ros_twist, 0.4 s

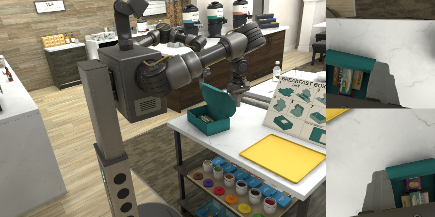R 558 -149 182, 0 0 -100, -100 7 0, 0. L 583 210 181, 0 0 -100, 100 -7 0, 0. Base. Camera -284 -1033 719, 38 83 -41, 88 -46 -10

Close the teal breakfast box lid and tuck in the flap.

right_twist: {linear: {x: -0.058, y: 0.014, z: 0.000}, angular: {x: 0.00, y: 0.00, z: 0.00}}
right_gripper: {position: 0.000}
left_twist: {linear: {x: -0.061, y: -0.004, z: 0.002}, angular: {x: 0.00, y: 0.00, z: 0.00}}
left_gripper: {position: 0.002}
cmd_vel: {linear: {x: 0.000, y: 0.000}, angular: {z: 0.000}}
